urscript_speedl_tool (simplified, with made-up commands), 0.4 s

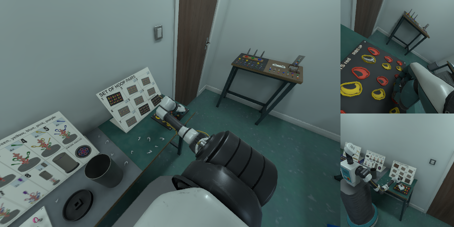R 59 653 582, 0 100 0, 79 0 62, 0, tips 19 38 106, 20 52 108, 7 44 66, -10 42 58, -22 41 53. Base. Head -48 47. Camera 664, 0 74 68, 100 0 0

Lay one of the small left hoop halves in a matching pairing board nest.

speedl(in_tool([0.000, 0.000, 0.000, 0.00, 0.00, 0.00]), a=5)
rq_move(244)
set_thumb([0.000, -0.020, 0.004])
set_index([-0.002, 0.025, 0.002])
set_middle([0.000, -0.001, 0.005])
set_ring([0.000, 0.000, 0.000])
set_little([0.000, 0.000, 0.000])
set_base([0.000, 0.000, 0.000])
set_head([0.00, 0.00])
